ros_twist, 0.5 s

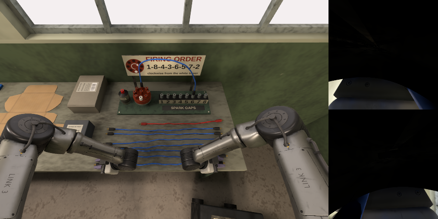R 366 -257 24, 1 -88 -48, 100 1 0, 19. L 361 298 23, -1 87 -49, -100 -2 -1, 19. Base. Head 0 58. Camera 229 0 709, 53 0 -85, 0 -100 0

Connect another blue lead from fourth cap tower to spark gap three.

right_twist: {linear: {x: 0.000, y: 0.000, z: 0.000}, angular: {x: 0.00, y: 0.00, z: 0.00}}
right_gripper: {position: 0.000}
left_twist: {linear: {x: 0.000, y: 0.000, z: 0.000}, angular: {x: 0.00, y: 0.00, z: 0.00}}
left_gripper: {position: 0.000}
cmd_vel: {linear: {x: 0.000, y: 0.000}, angular: {z: 0.000}}
head: {pan: 0.00, tilt: 0.00}
